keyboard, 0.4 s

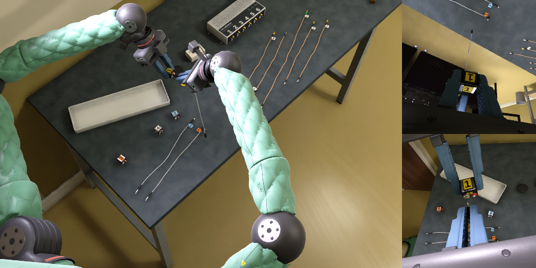R -80 1199 878, -63 70 34, 47 0 88, 5. L -125 1204 909, 44 87 -24, 46 1 89, 24. Camera 1581, -1 87 49, 100 2 0

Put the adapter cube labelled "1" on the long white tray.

R> a5 f1 w3 x5 L> x24
